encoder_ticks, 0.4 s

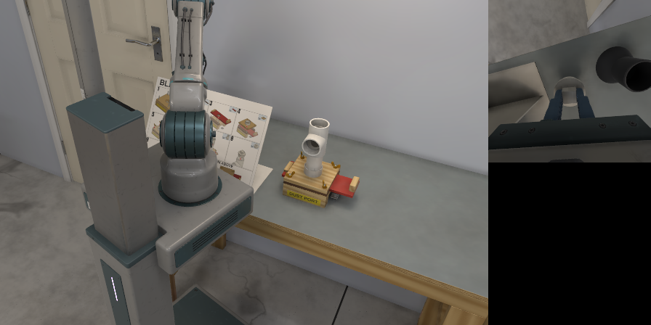R joints -42 49 5 97 -5 34 -45, 438 387 76, 0 1 -100, 100 8 0, 23. Torso joints 597. Base. Camera -551 -699 944, 61 52 -59, 66 -75 2
1571,2606,2102,3151,1988,2433,1537,23,597,0,0,2048

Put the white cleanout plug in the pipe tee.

1622,2479,2053,3272,2051,2440,1592,12,597,0,0,2048
